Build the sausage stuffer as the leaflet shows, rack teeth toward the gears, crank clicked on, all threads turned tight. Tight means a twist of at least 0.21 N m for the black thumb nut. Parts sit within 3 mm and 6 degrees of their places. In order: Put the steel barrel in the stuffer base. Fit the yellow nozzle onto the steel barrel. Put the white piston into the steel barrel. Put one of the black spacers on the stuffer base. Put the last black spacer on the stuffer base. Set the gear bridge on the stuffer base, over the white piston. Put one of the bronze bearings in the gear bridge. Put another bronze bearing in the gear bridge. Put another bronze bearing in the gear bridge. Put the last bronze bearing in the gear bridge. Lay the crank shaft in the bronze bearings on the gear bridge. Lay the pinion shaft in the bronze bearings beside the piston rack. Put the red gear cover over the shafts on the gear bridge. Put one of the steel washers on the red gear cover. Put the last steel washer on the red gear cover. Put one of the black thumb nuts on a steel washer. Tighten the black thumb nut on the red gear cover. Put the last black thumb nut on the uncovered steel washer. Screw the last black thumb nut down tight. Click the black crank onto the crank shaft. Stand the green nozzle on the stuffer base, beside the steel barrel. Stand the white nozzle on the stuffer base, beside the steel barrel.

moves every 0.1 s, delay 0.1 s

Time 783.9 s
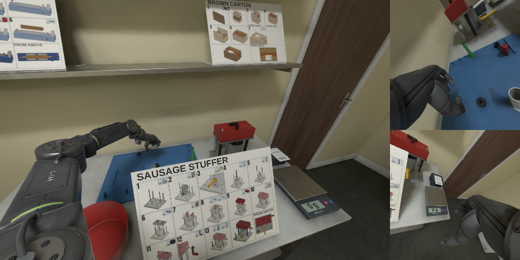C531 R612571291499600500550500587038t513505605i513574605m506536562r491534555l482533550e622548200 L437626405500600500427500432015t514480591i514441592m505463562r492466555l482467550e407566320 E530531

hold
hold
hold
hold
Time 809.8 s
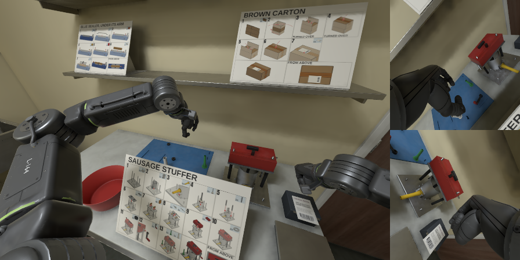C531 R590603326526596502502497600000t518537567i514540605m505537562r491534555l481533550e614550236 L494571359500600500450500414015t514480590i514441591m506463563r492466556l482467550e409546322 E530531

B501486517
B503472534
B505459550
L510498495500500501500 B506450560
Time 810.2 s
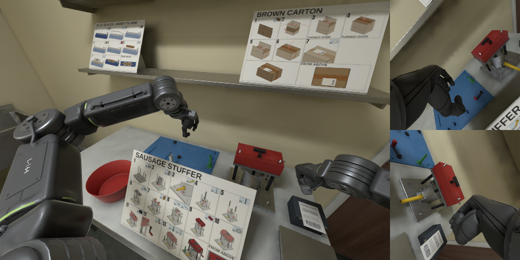C532 R592602325527596502502498600000t518537567i514540605m505537562r491534555l481533550e618550233 L495571358501600500450500414015t514480590i514441591m506463563r492466556l482467550e414546323 E530531

B507446563
B506449561
B505457553
B504469539
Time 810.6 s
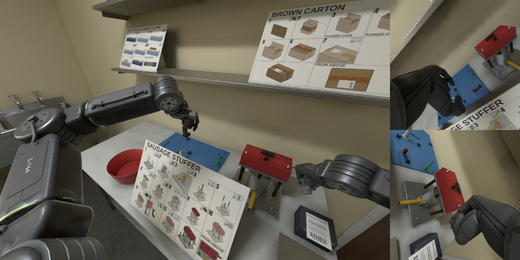C531 R590603326526596502502497600000t518537567i514540605m505537562r491534555l481533550e613550236 L494571359500600500450500414015t514480590i514441591m506463563r492466556l482467550e409546325 E530531

B502483521
hold
L496500500
hold
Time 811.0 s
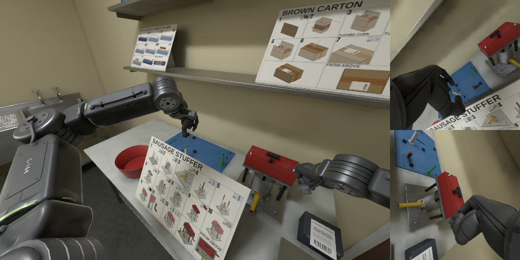C532 R590603326527596502502498600000t518537567i514540605m505537562r491534555l481533550e615550237 L494571359500600500450500414015t514480590i514441591m506463563r492466556l482467550e410546321 E530531

hold
hold
hold
hold
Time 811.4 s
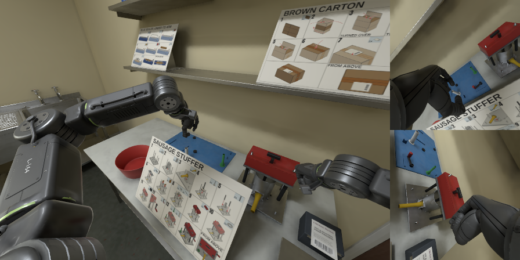C532 R591603326527596502502498600000t518537567i514540605m505537562r491534555l481533550e616550236 L494571359500600500450500414015t514480590i514441591m506463563r492466556l482467550e411546321 E530531

hold
R498501500
R494509507500497498500
R489520516499493496500
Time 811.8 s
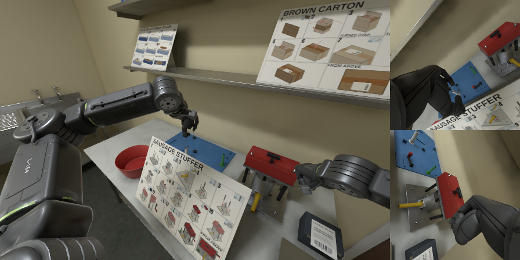C532 R591603326527596502502498600000t518537567i514540605m505537562r491534555l481533550e616550236 L494571359500600500450500414015t514480590i514441591m506463563r492466556l482467550e411546321 E530531

R482534527499488494500
R477544535499485492500
R474552539499483491500
R473556539499483490500e471526544
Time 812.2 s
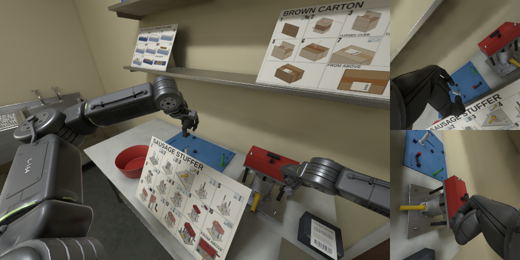C532 R585614335533594504489500599000t518537567i514540605m505537562r491534555l481533550e612554245 L494571359500600500450500414015t514480590i514441591m506463563r492466556l482467550e411546321 E530531

R475559536499484491500
R477562532500485492500
R479564530500486493500
R480565528500486493500
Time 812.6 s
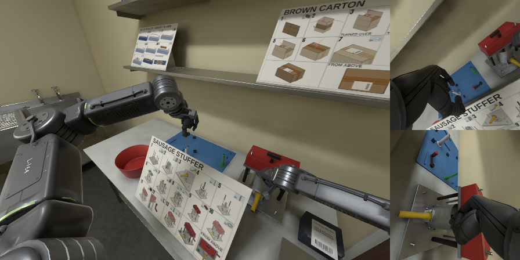C532 R578632347541591508472504596000t518537567i514540605m505537562r491534555l481533550e603563258 L494571358500600500450500414015t514480590i514441591m506463563r492466556l482467550e411546321 E530531

R481566527500487493500e457541527
R482565526500488493500e451541526
R484558523500489494500
R486547519501491495500
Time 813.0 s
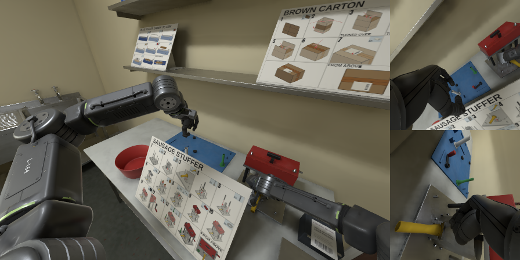C532 R572654356546588513460508591000t518537567i514540605m505537562r491534555l481533550e590576268 L494571358500600500450500414015t514480590i514441591m506463563r492466556l482467550e411546321 E530531

R491530512501494497500
hold
hold
hold
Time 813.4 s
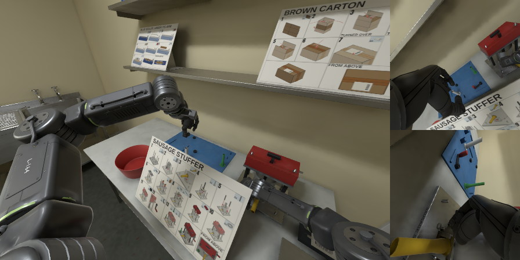C532 R570664361548586516454509588000t518537567i514540605m505537562r491534555l481533550e579585272 L495571358500600500450500414015t514480590i514441591m506463563r492466556l482467550e411546321 E530531

hold
R500499498
hold
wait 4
R505506496
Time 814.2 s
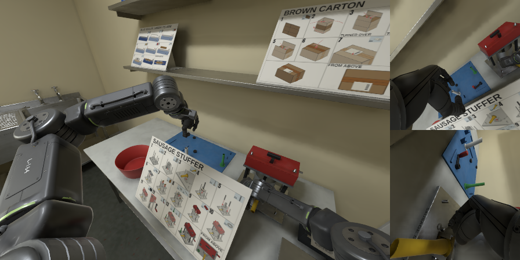C532 R569664361548586516454509588000t518537567i514540605m505537562r491534555l481533550e578585272 L495571358500600500450500414015t514480590i514441591m506463563r492466556l482467550e411546321 E530531

R510512495
R513516494
R512516495
R508511496
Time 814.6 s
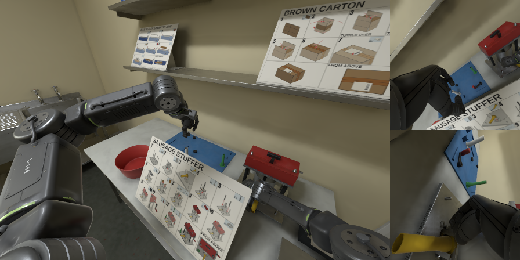C532 R572667360548586516454509588000t518537567i514540605m505537562r491534555l481533550e578587271 L495571358500600500450500414015t514480590i514441591m506463563r492466556l482467550e411546321 E530531

hold
hold
hold
hold
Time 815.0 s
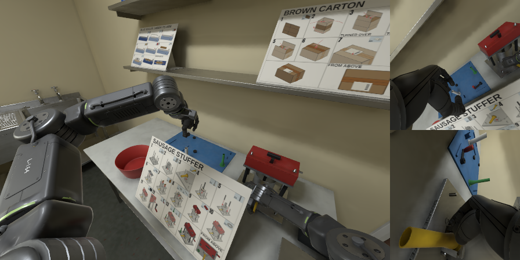C532 R574670360548586516454509588000t518537567i514540605m505537562r491534555l481533550e577589271 L495571358500600500450500414015t514480590i514441591m506463563r492466556l482467550e411546321 E530531

hold
hold
hold
R500498497
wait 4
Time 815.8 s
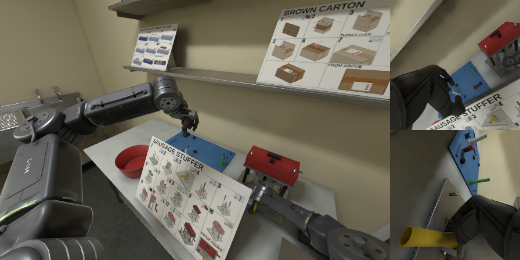C532 R574670359548586516454509588000t518537567i514540605m505537562r491534555l481533550e577589270 L495571358500600500450500414015t514480590i514441591m506463563r492466556l482467550e411546321 E530531

R500500498
R500502498501501501500
R499503498
R500504498
R500504498
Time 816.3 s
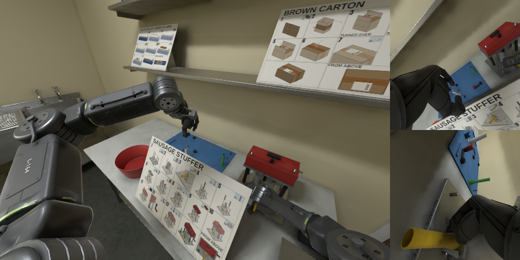C532 R574671360547586517454508589000t518537567i514540605m505537562r491534555l481533550e577590270 L495571358500600500450500414015t514480590i514441591m506463563r492466556l482467550e411546321 E530531

R500504498
R499504498
R499503498
R499502498
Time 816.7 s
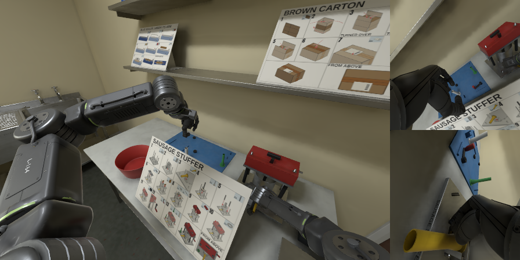C532 R574672360547587517455508589000t518537567i514540605m505537562r491534555l481533550e576591270 L495571358500600500450500414015t514480590i514441591m506463563r492466556l482467550e411546321 E530531

R500499498i500499500
hold
hold
Ri500501500
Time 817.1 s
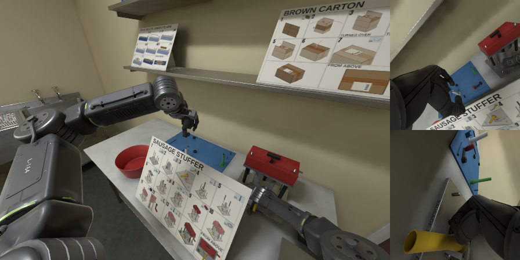C532 R574672360547587517454508589000t518537567i515539604m505537562r491534555l481533550e575591271 L495571358500600500450500414015t514480590i514441591m506463563r492466556l482467550e411546321 E530531

hold
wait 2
Ri500501501
hold
R499500497
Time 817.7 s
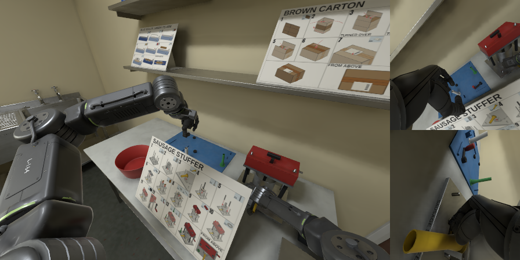C532 R574672360547586517454508589000t518537568i515539604m505537562r491534555l481533550e575591270 L495571358500600500450500414015t514480590i514441591m506463563r492466556l482467550e411546321 E530531

hold
R497500497i499502501
R494500498
R490500498
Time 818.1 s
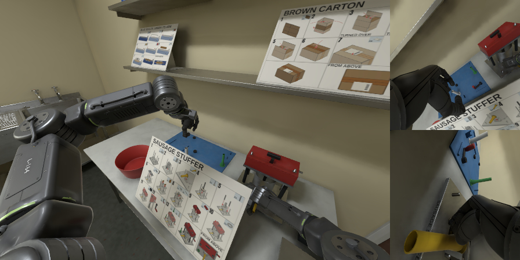C532 R573673360548586517454508589000t518537568i515539604m505537562r491534555l481533550e575591271 L495571358500600500450500414015t514480590i514441591m506463563r492466556l482467550e411546321 E530531

R487499498
R485499497
R485499497i499502501
R485499497
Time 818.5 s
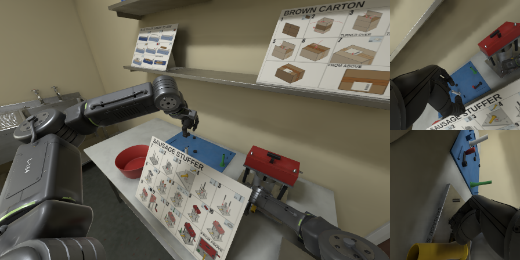C532 R569672360547586517454508589000t518537568i515539604m505537562r491534555l481533550e574592271 L495571358500600500450500414015t514480590i514441591m506463563r492466556l482467550e411546321 E530531

R484500497
R485500497
R486500498e494506499
Ri500501500e495506499
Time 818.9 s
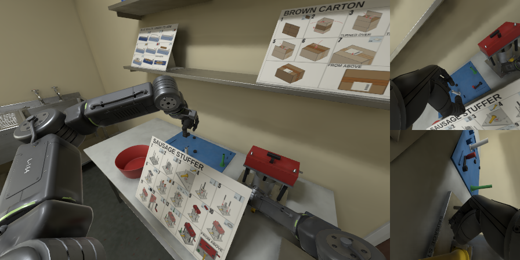C532 R564672359547586517455508589000t518537568i514540604m505537562r491534555l481533550e573592271 L495571358500600500450500414015t514480590i514441591m506463563r492466556l482467550e411546321 E530531

R495499498
R498495498i499500500
R500490498500500501500i500501501
R501485498500503503500i500499500
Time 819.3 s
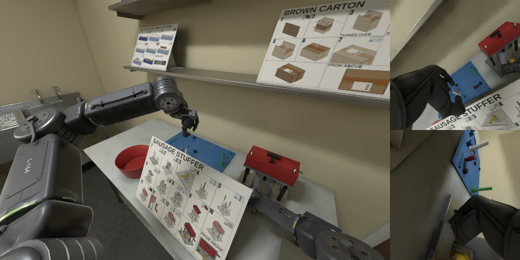C532 R562672359547586517454508589000t518537568i514541605m505537562r491534555l481533550e573593271 L495571358500600500450500414015t514480590i514441591m506463563r492466556l482467550e411546321 E530531

R501483498500507506500i500499500
R502485499500511510500
R502488500500514512500
R503492500500516514500
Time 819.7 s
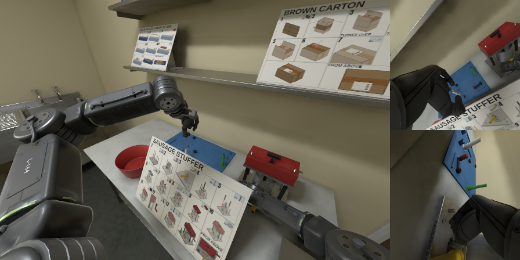C532 R562667359542590513461505592000t518537568i515539604m505537562r491534555l481533550e576591270 L495571358500600500450500414015t514480590i514441591m506463563r492466556l482467550e411546321 E530531

R503494499499517515500
R503495499500518516500
R503495499500518516500
R503495500500518515500
